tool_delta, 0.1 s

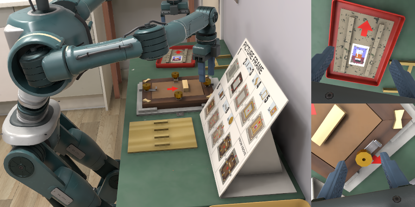R 132 585 1289, -1 100 -1, 56 1 83, 55. L 47 540 1682, 1 100 0, 99 -1 -13, 91. Base. Camera 662, -4 47 88, 100 8 0

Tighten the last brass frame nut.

R500501514500500524500 L500500500 B500500500
